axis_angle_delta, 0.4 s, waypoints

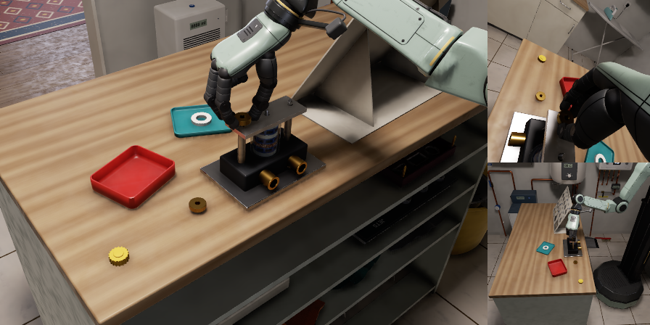R 631 82 150, 0 0 -100, 58 81 0, 19, tips 18 36 148, 31 76 150, 8 74 149, -14 52 67. Camera 208 685 628, 45 -64 -62, -81 -58 2

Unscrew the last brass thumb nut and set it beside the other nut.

position: 0.0 0.0 0.0; rotation: 0.00 0.01 1.00 37.0; gripper: 0.4; thumb: 0.1 1.3 -0.3; index: -0.1 -0.7 -0.2; middle: 0.0 -0.5 -0.2; ring: 0.0 0.0 0.0
